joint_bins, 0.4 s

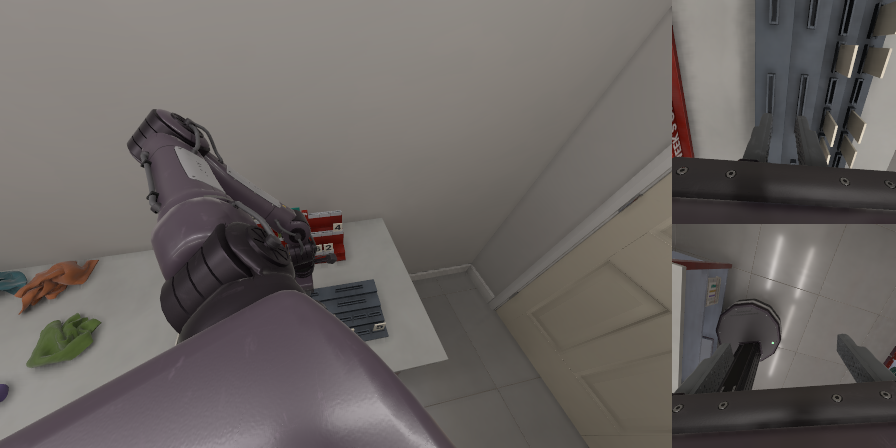R joints -20 125 24 121 -71 28 140, 398 -320 444, 0 0 -100, 0 -100 0, 110. L joints 33 99 -87 120 -37 -17 -101, 211 421 148, 0 1 -100, -40 -92 0, 24. Torso joints 926. Base. Head 57 46. Camera 97 68 837, 37 58 -73, 84 -55 0

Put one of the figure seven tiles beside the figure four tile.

128 128 128 128 128 128 128 255 104 125 102 149 178 96 119 55 128 128 128 128 128 128
